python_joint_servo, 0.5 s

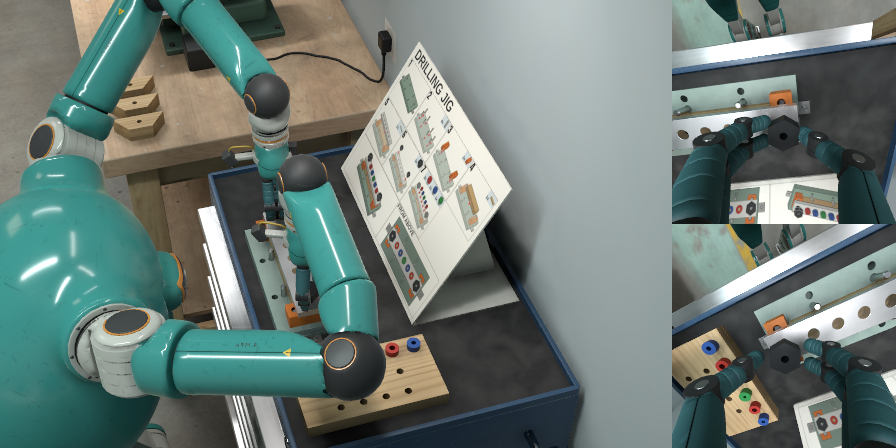R joints 108 65 -54 124 -68 103 -156, 364 -135 92, 0 1 -100, 45 89 1, 43, tips 0 -31 146, 12 30 147, -12 30 147. L joints 153 58 -109 116 -52 71 148, 384 75 91, 1 0 -100, 27 96 0, 27, tips 0 22 145, 12 -22 146, -12 -22 146. Torso joints 430. Base. Camera 9 -1226 1313, 25 68 -69, 93 -36 -2
right.servo_j([1.892, 1.142, -0.937, 2.162, -1.181, 1.792, -2.716])
right.gripper.move(0.043)
right.move_thumb(0.000, -0.031, 0.146)
right.move_index(0.012, 0.030, 0.147)
right.move_middle(-0.012, 0.030, 0.147)
left.servo_j([2.666, 1.009, -1.905, 2.027, -0.916, 1.233, 2.588])
left.gripper.move(0.027)
left.move_thumb(0.000, 0.022, 0.145)
left.move_index(0.012, -0.022, 0.146)
left.move_middle(-0.012, -0.022, 0.146)
torso.move(0.430)
base.move(0.000, 0.000, 0.000)

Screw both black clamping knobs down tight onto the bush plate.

right.servo_j([1.892, 1.142, -0.937, 2.163, -1.183, 1.791, -2.715])
right.gripper.move(0.029)
right.move_thumb(0.000, -0.023, 0.146)
right.move_index(0.012, 0.022, 0.147)
right.move_middle(-0.012, 0.022, 0.147)
left.servo_j([2.666, 1.008, -1.906, 2.031, -0.917, 1.232, 2.591])
left.gripper.move(0.012)
left.move_thumb(0.000, 0.006, 0.139)
left.move_index(0.012, -0.010, 0.142)
left.move_middle(-0.012, -0.010, 0.142)
